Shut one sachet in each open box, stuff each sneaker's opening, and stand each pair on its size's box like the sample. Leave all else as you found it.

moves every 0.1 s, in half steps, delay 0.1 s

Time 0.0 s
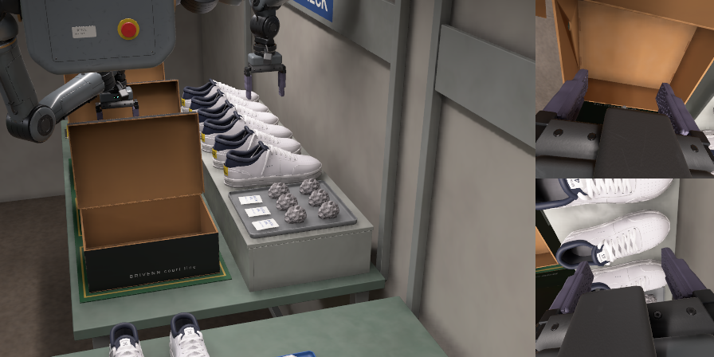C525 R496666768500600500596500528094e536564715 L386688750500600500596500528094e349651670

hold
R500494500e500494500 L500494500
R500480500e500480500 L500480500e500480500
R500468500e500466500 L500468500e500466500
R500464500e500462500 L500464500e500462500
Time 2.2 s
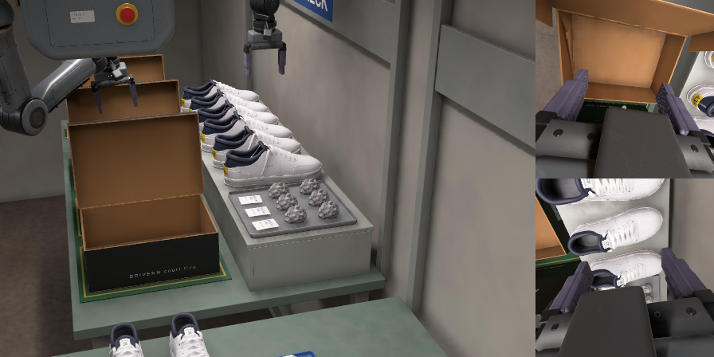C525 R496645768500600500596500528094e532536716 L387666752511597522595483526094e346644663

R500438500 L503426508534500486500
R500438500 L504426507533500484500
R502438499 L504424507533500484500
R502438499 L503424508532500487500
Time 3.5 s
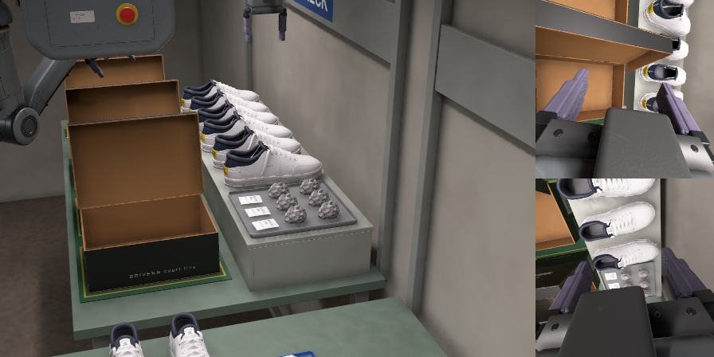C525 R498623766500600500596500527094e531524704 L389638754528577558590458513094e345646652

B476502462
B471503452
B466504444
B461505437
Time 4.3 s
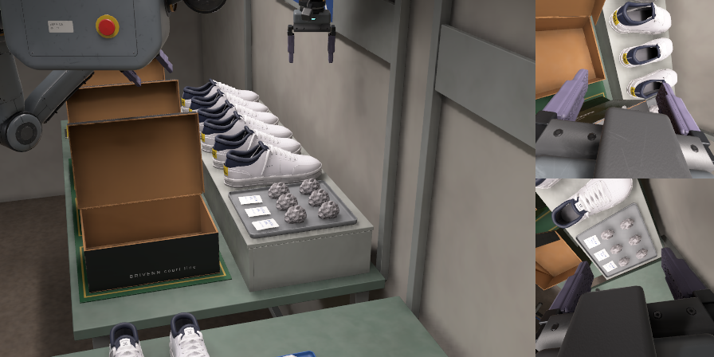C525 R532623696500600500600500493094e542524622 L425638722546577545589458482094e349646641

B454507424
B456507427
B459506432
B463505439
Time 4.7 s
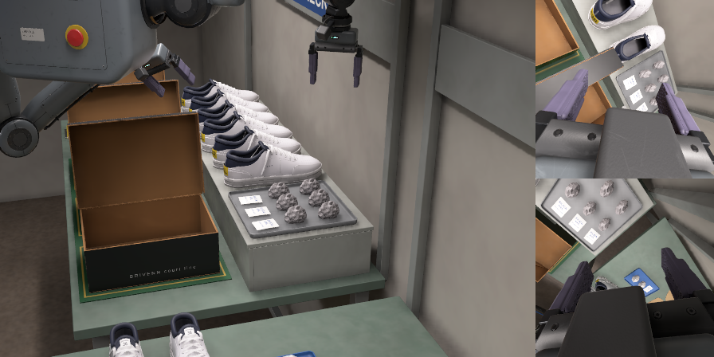C525 R540623646500600500596500470094e533524572 L442639695555577534582458462094e349646634

B467504446
B473503455
B479502465
B486501476
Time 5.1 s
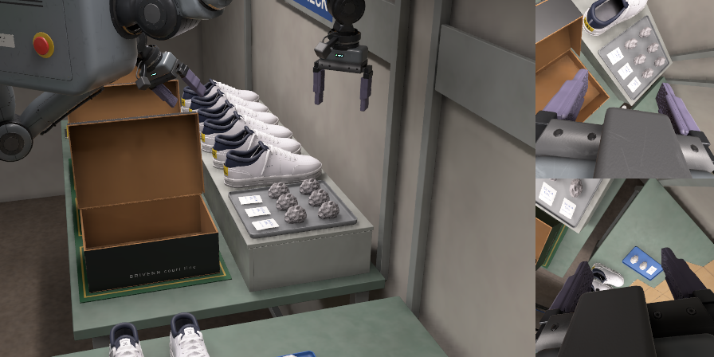C525 R539623611500600500590500456094e522524542 L450639675559577525575458450094e349646629

B492500487
B496498493
B495491489
B489480477
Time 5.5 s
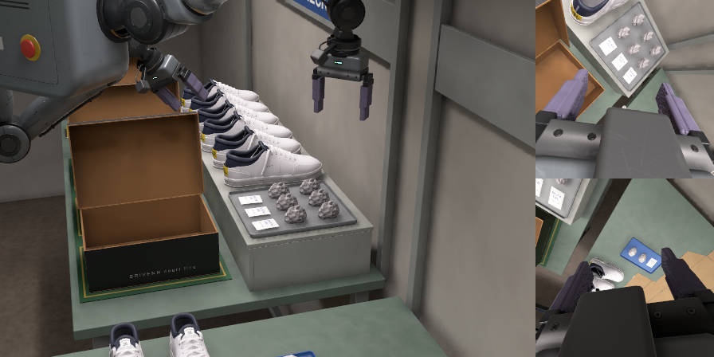C525 R538623602500600500588500452094e520524534 L452638669560577522573458447094e350646627

B482469464
B476461452
B471455444
B468451438
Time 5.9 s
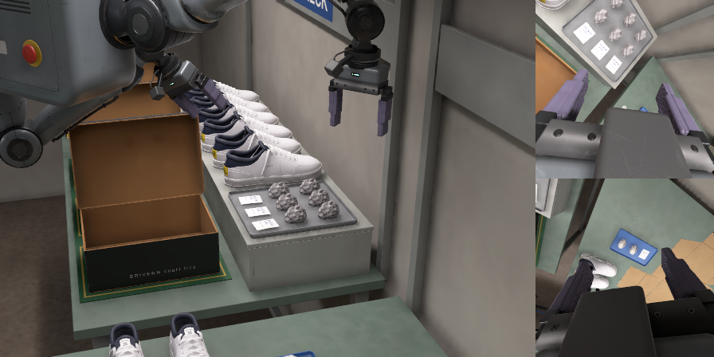C525 R547623569500600500581500442094e521524500 L470638647563577515566458438094e365646616

B466448434
R500500500 B465447432
B465448434
B468451438
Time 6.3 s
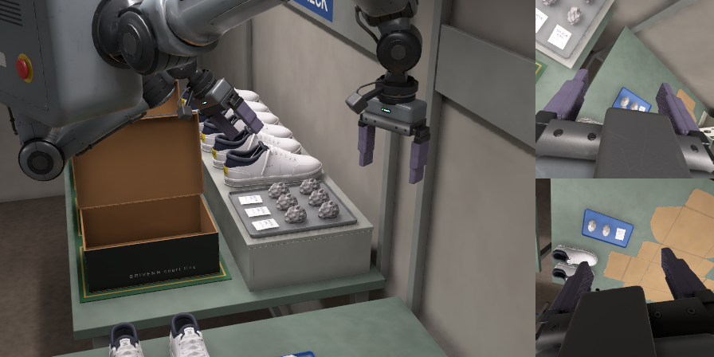C525 R553623513500600500568500426094e512524450 L493638605564577502552458426094e384646596

B472456444
B476462452
L498500501 B481470463
B487480475
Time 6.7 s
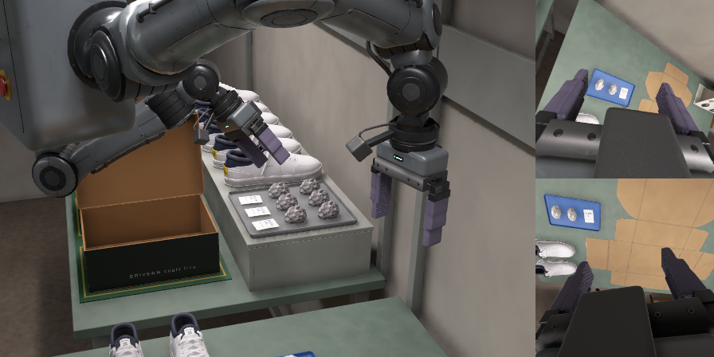C525 R548623468500600500555500416094e500524416 L504638568564577491540458418094e394646579

B494490487
hold
hold
hold
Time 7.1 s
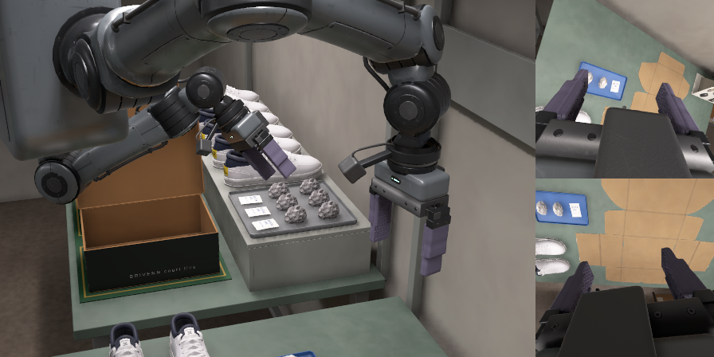C525 R546623459500600500552500415094e498524411 L505638560563577489537458417094e396646576

hold
hold
hold
L502500499
L508500497505506497500
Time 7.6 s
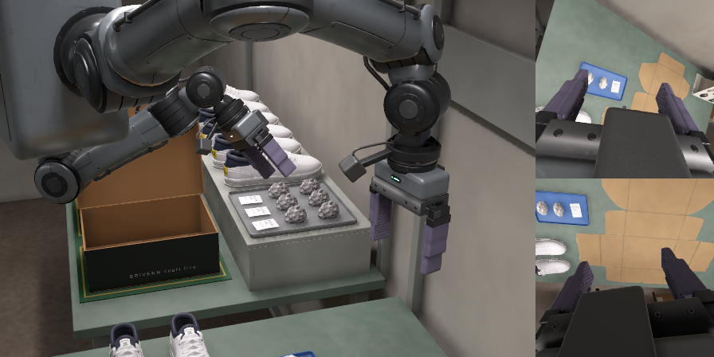C525 R546623459500600500552500415094e498524411 L505638560563577489537458417094e396646576

L518498491514512491500
L530496483520520487500
L541496479530530483500
L549498469537538479500
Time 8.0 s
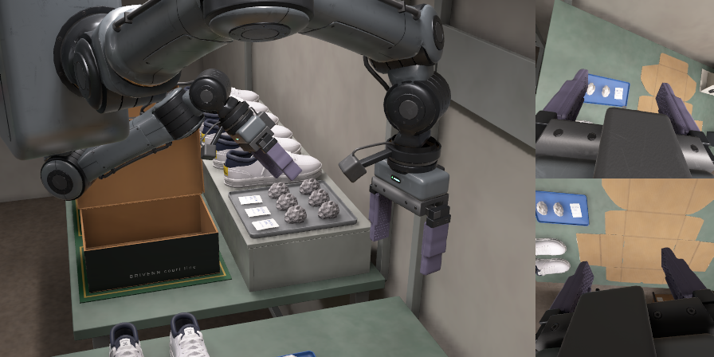C525 R546623459500600500552500415094e498524411 L512638557569572490520469407094e399645582

L555500463543546475500
L556506455549554473500e534488547
L555514448556560469500e539484554
L551526446561566469500
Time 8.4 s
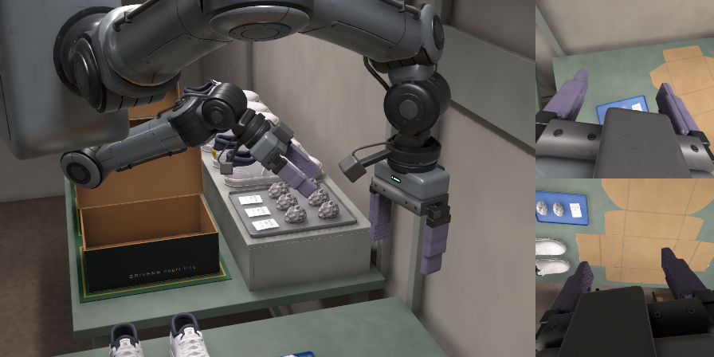C525 R546623459500600500552500415094e498524411 L524639548578561487478506403094e408642593

L545542448566572470500
L536560456569576470500e547462577
L523580473568578473500e547452581
L511596498569580478500e544446581
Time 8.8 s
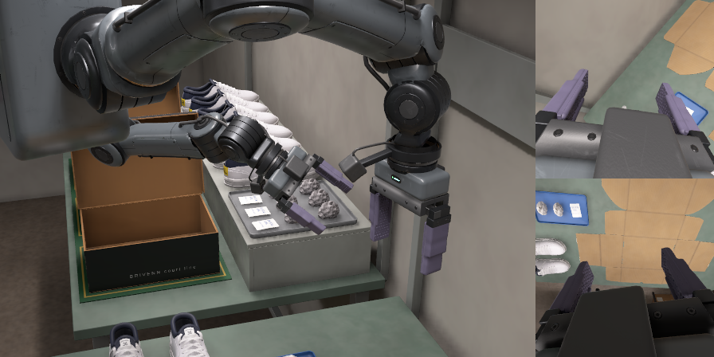C525 R546623459500600500552500415094e498524411 L532652538579555471440557444094e418634609

L501608528569582482500e542438580
L490616563566580489500e539432580
L482614602561576495500e535424577
L473606636555572501500e530420573
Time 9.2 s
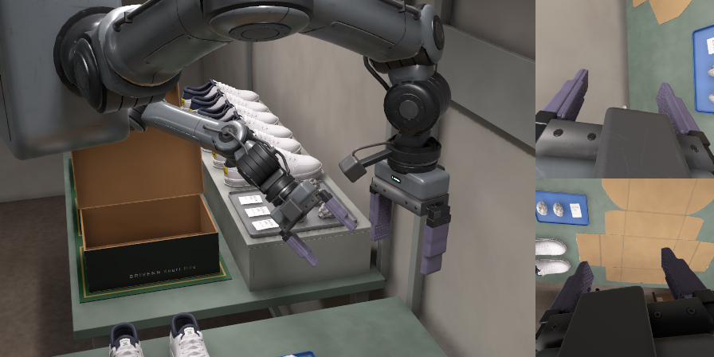C525 R546623459500600500552500415094e498524411 L531676551563565458435574518094e427620626

L464590660551566506500e526418567
L459570673546558513500e525418555
L453550677544550517500e527420542
L454532674543542520500e527424531
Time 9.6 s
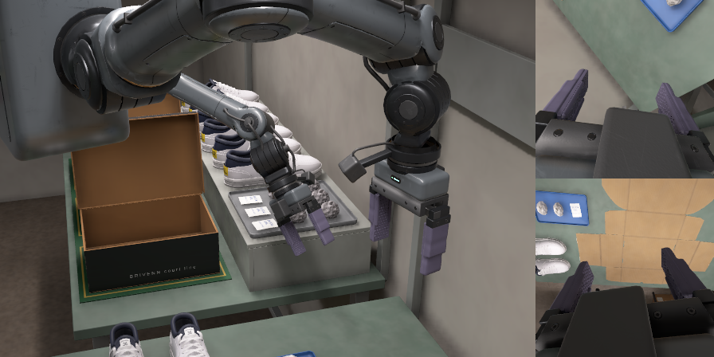C525 R546623459500600500552500415094e497524411 L522692588538584462451553569094e432602638

L453516668543536523500e527430521
L455498661539530525500e527436513
L457482653536526522500e526438512
L461472636530520521500e520442509
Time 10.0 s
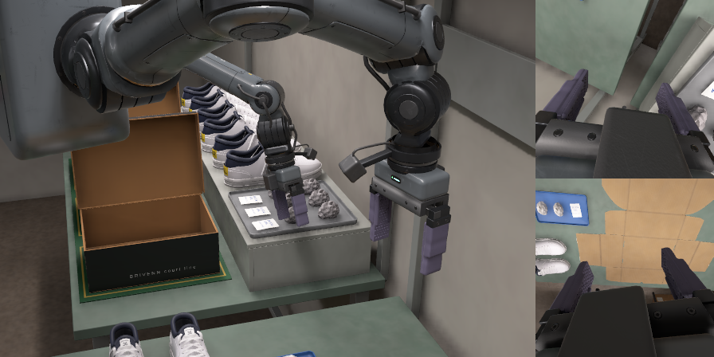C525 R546623459500600500552500415094e498524411 L512693624516597482464522591094e437588643

L465466620525514520500
L471464599520512516500
L476466577516508514500
L482474557511504510500
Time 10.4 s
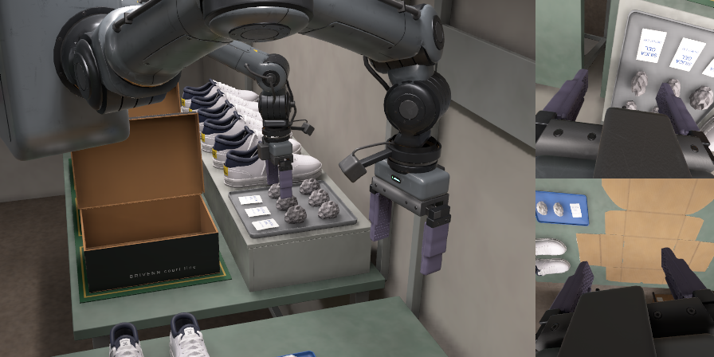C525 R546623459500600500552500415094e497524411 L505685647503600496471504596094e439579644

L490484533508502505500
L492494514505502504500
L499498503
L502500499500500500500
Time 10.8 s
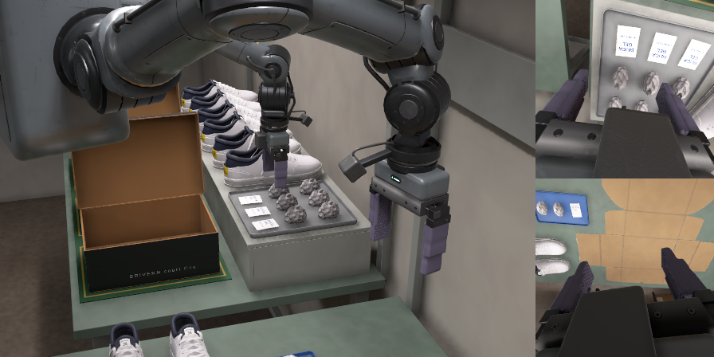C525 R546623459500600500552500415094e498524411 L503682652500600500472500596094e439577644

hold
hold
hold
L494528499500498500468
L486560497500494500500
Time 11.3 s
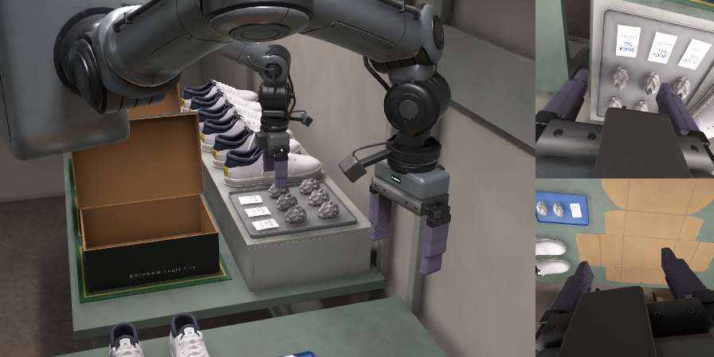C525 R546623459500600500552500415094e498524411 L503683652500600500472500596094e439578644

L479582492500492500500
L479586492502492499500
L482574495502494499500
L486552497499496498500
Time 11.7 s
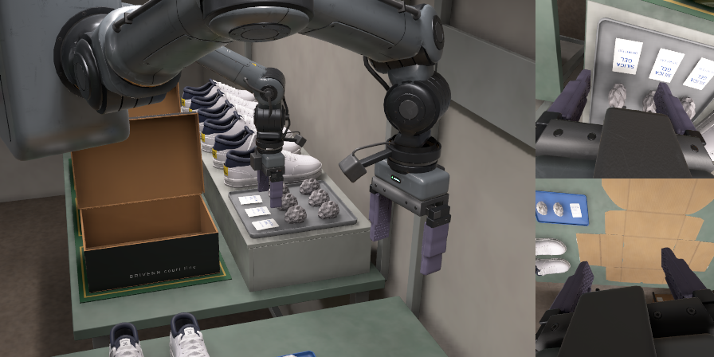C525 R546623459500600500552500415094e498524411 L499701650500600500466500594073e439589640

L494524499
L498508501
L500500500
hold
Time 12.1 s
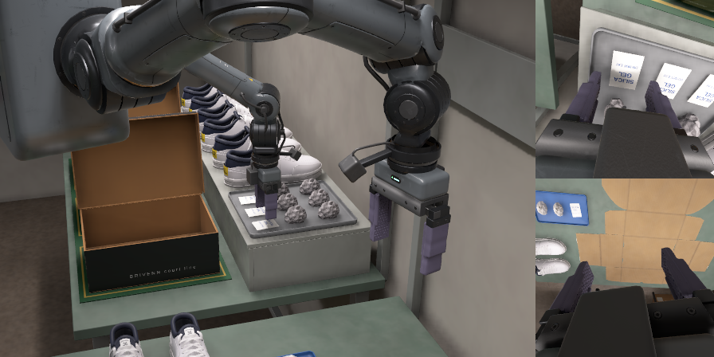C525 R546623459500600500552500415094e498524411 L498706650501600500465500594062e439591639

L498502501
L500522500
L499542498
L499542498
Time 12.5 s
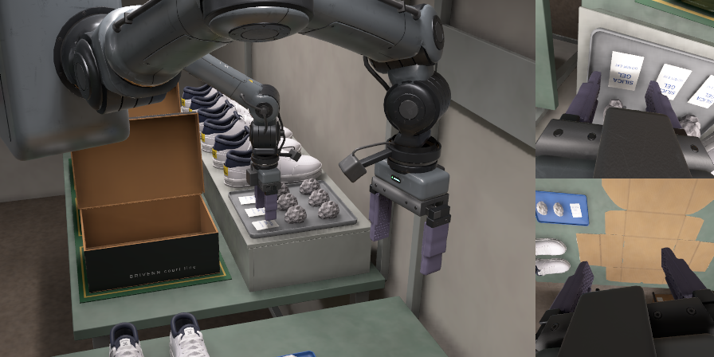C525 R546623459500600500552500415094e498524411 L497709650500600500465500594062e440594637

L500530500500500500472
L501518502
L500510500
hold
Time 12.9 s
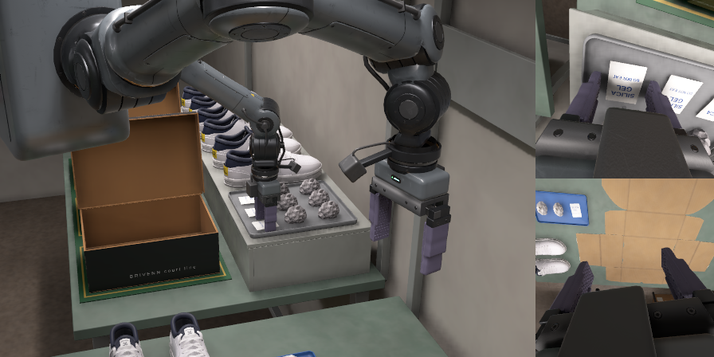C525 R546623459500600500552500415094e498524411 L497715650500600499465501594062e442598633

L500500500
hold
hold
hold
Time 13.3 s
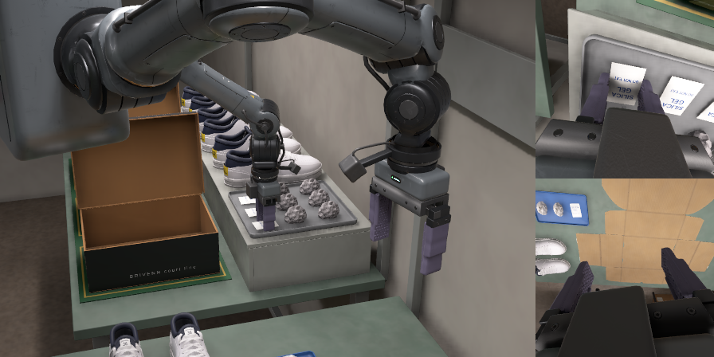C525 R546623459500600500552500415094e498524411 L497715650500600500465500594039e442598633

hold
hold
L491476501
L478454502
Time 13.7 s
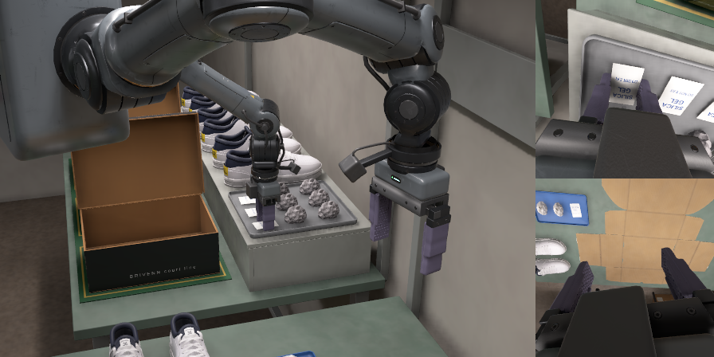C525 R546623459500600500552500415094e498524411 L496713650500600500465501594037e440596635

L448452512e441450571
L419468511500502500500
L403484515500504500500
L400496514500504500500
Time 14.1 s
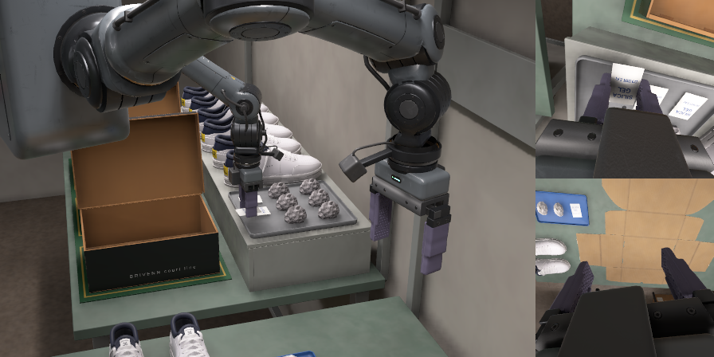C525 R546623459500600500552500415094e498524411 L481706652501600500467500594037e424587650

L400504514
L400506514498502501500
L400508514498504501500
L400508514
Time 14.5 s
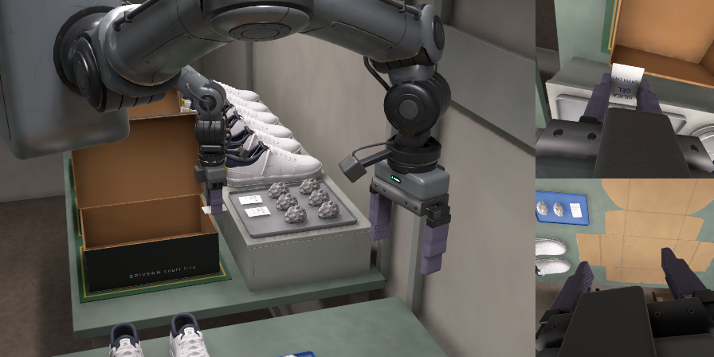C525 R546623459500600500552500415094e498524411 L459707656500600500469500595037e406584658

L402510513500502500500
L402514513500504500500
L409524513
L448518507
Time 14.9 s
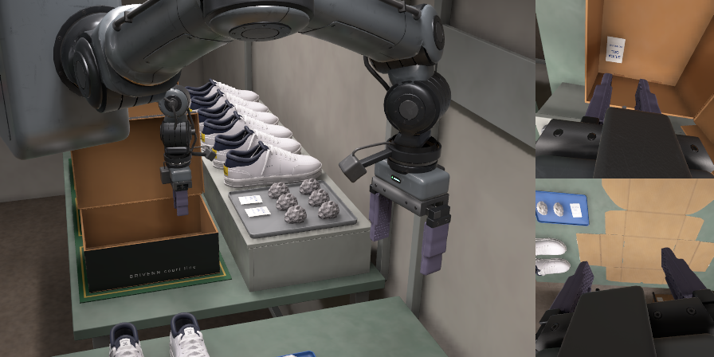C525 R546623459500600500552500415094e498524411 L437710658500600500471500596034e390583660

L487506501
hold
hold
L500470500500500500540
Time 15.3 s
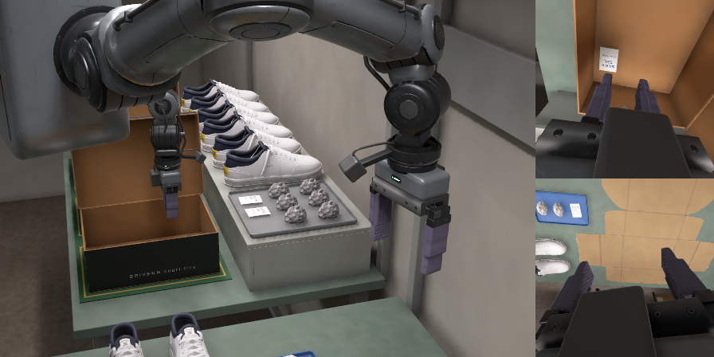C525 R546623459500600500552500415094e498524411 L435711659500600500471500596034e388583660

L500438500500500500540
L499412503500500500540
L500400500500500500540
L500394500500500500540
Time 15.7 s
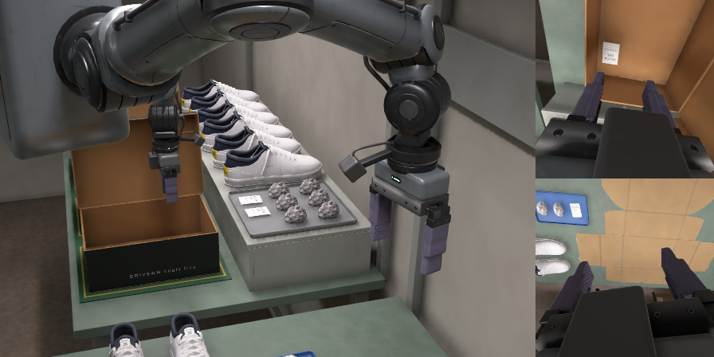C525 R546623459500600500552500415094e498524411 L435693659501600500471500596068e379574661

L501394502
L499396510
L500396522
L496406543
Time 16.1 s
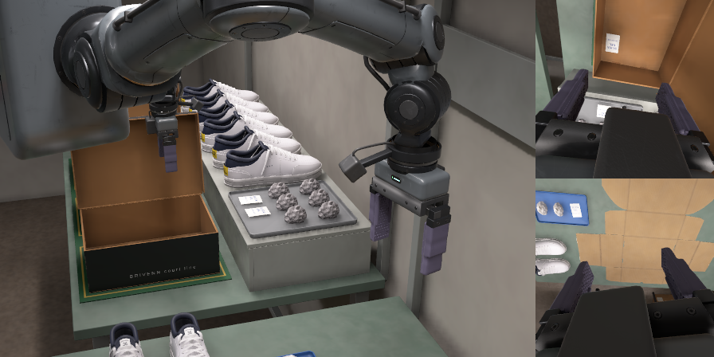C525 R546623459500600500552500415094e498524411 L435670661501600500471500596094e370566661

L495418563
L493436583
L494454594499502503500e507482503
L492470600e520482506
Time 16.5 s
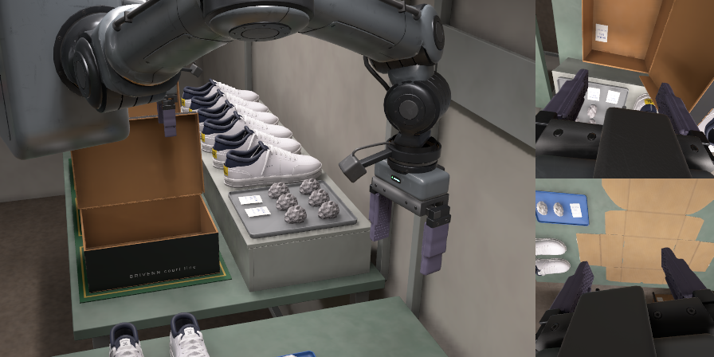C525 R546623459500600500552500415094e498524411 L434655678500600500472500596094e367562660

L493478604e528490506
L492482602
L492484595
L494486577
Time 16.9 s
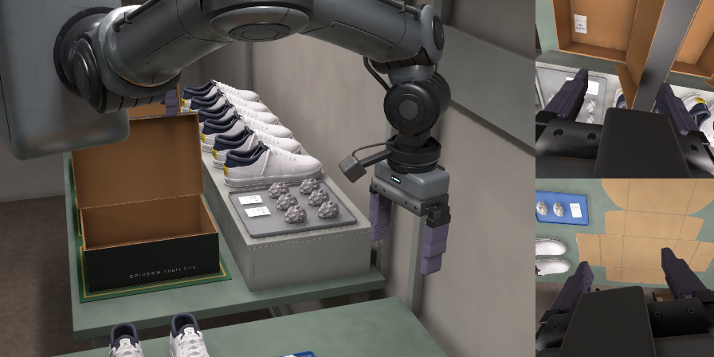C525 R546623459500600500552500415094e498524411 L432651700500600499472501596094e374560662

L496490553
L498496527
hold
hold
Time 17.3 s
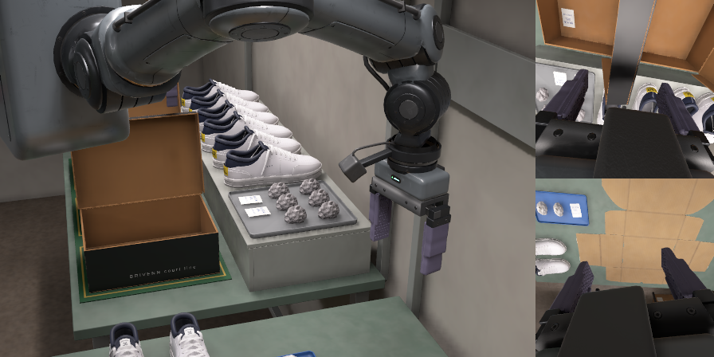C525 R546623459500600500552500415094e498524411 L431649708500600500472500596094e378560662

hold
L499530498
L500560496
L503570482503500501500
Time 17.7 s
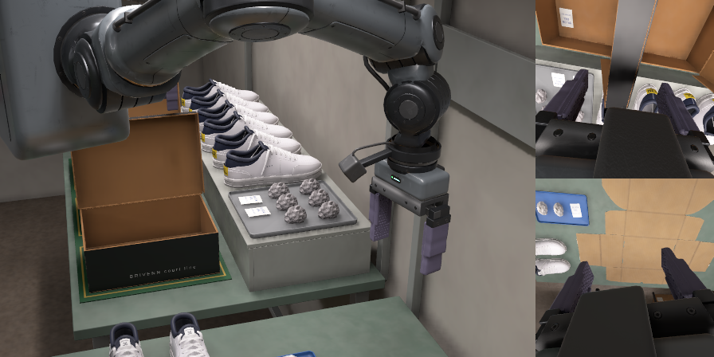C525 R546623459500600500552500415094e498524411 L431656707500600500472500596094e379562662

L510560467504500500500
L517540442508500502500
L523520421512500504500
L525514413519500504500
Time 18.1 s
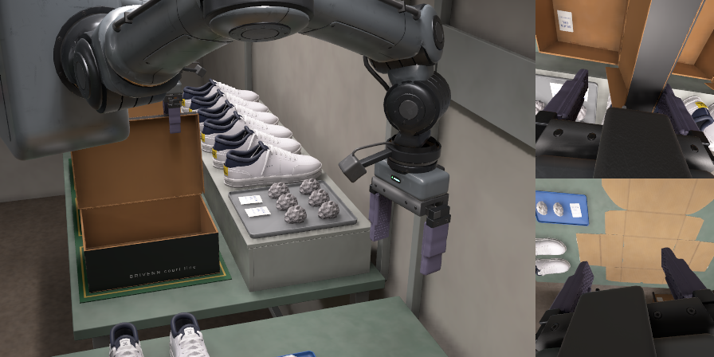C525 R546623459500600500552500415094e498524411 L435665695498600506472493596094e377565662

L523518414526500507500
L525526416529500508500e535504504
L525536420529500508500
L522548427527500509500
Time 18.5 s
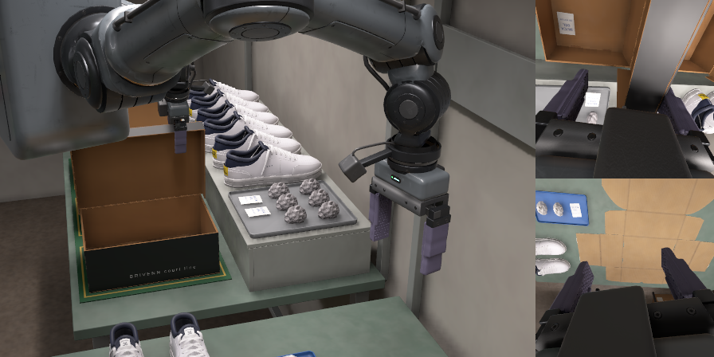C525 R546623459500600500552500415094e498524411 L440670677492596528473471592094e383567663

L520560428527502509500
L519570433524502508500
L517572442523500507500
L516574450523500507500
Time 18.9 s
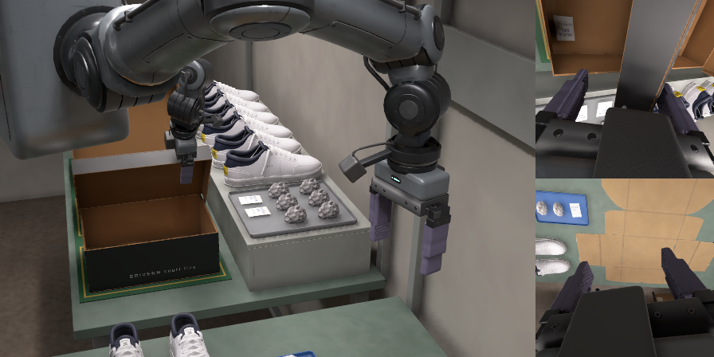C525 R546623459500600500552500415094e498524411 L444684662486587547475451584094e406577659

L513580456521500508500
L510580463521500508500
L508576471520500506500
L506562480517500504500
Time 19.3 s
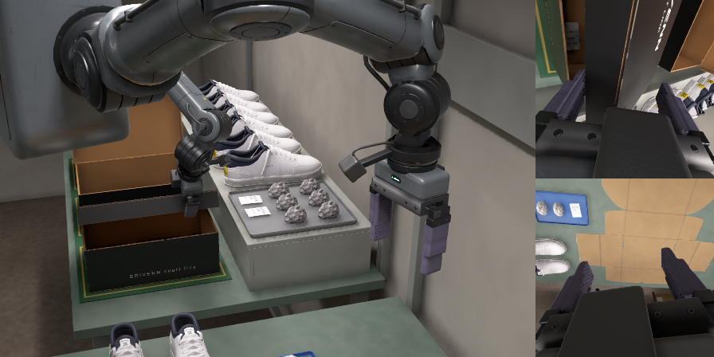C525 R546623459500600500552500415094e498524411 L447702654482578560478437574094e424594647

L504546488512502504500
L501534494508502502500
L501528497506500501500
L500524500
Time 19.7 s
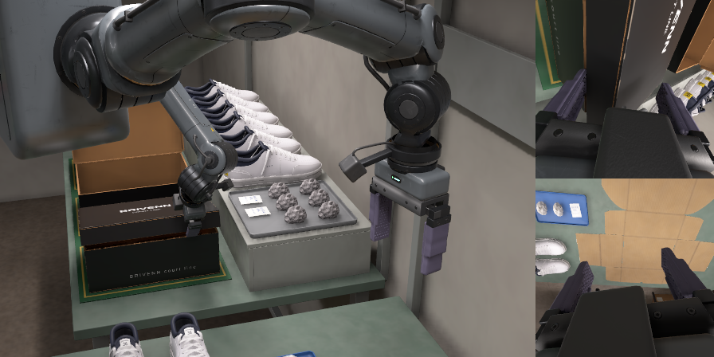C525 R546623459500600500552500415094e498524411 L447710652480572566480431570094e430603639

L500522500
L498520501502500499500
L500520500
L501520502
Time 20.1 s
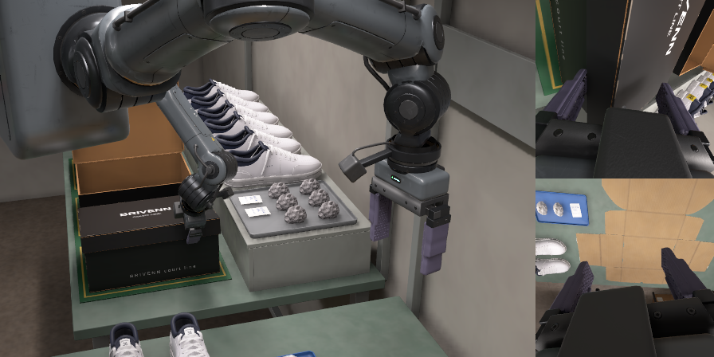C525 R546623459500600500552500415094e498524411 L447715652481572567480431569094e430606637

L499518503
L499516503
L498514501
L498512501
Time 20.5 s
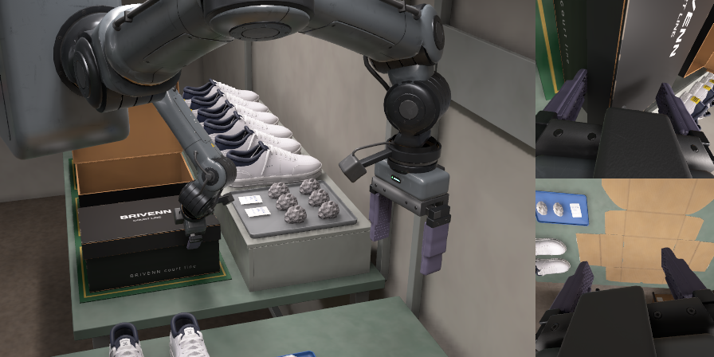C525 R546623459500600500552500415094e498524411 L447719652481572567480431569094e430607635

L498512501
L499510503
L501510502
L499510503
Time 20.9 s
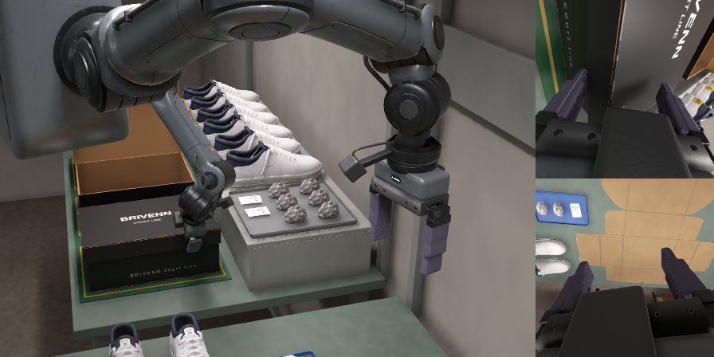C525 R546623459500600500552500415094e498524411 L447721653481572567480431569094e431609634

L499508503
L500506500
L500502500
hold
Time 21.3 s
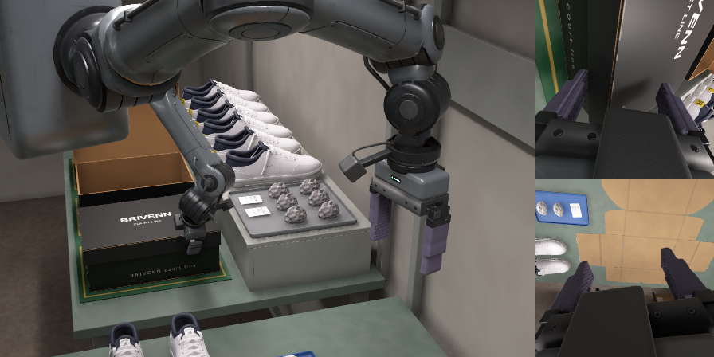C525 R546623459500600500552500415094e498524411 L447722653481572567480431569094e431610633

hold
L505484485
L510468470498500501500
L510450467492500498500
L507438477483500496500e488448548
